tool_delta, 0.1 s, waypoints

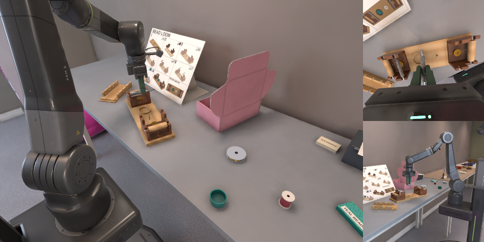R -176 380 740, 0 100 1, 30 1 -95, 11. Base. Camera 514, -2 59 80, 100 3 0

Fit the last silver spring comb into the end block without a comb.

R509600507500500487497 B500500500
